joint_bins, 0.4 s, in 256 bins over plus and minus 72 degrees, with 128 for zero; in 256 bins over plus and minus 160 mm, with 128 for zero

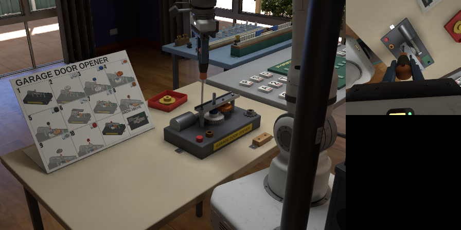R joints -5 0 110 0 70 112, 458 37 294, 1 1 -100, 96 -29 1, 31. Torso joints 398. Base. Camera -491 636 645, 80 -41 -44, -47 -88 -3

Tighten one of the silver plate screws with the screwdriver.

128 128 128 128 128 44 50 128 128 128 128
